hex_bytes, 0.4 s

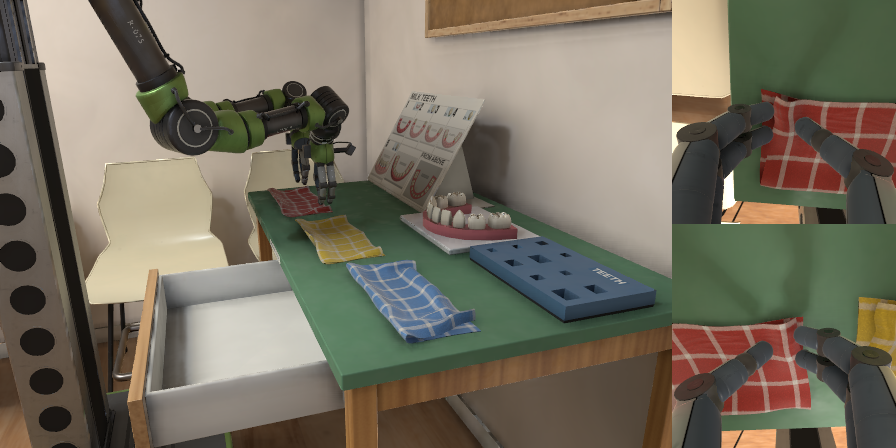R -43 328 1279, 0 100 0, 30 0 -95, 18, tips 0 -18 145, 12 17 147, -12 17 147. L -109 327 1504, 1 100 0, 30 0 -95, 18, tips 0 18 145, 12 -17 147, -12 -16 147. Base. Camera 1147, -1 30 95, 100 4 0

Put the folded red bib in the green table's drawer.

7FA89B7AA800800800C458007A68018008648008008668017FF7687B0800800800C6180085B8018007A3801800798802800800800
